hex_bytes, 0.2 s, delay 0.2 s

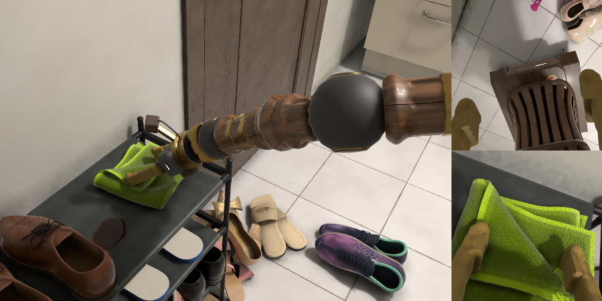R -136 642 695, -68 65 34, 45 0 89, 74. L 123 543 93, 1 100 0, -20 0 98, 100. Camera 1203, 2 65 76, 100 -4 0

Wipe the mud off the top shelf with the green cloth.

800800800800800800420800800800800800800000
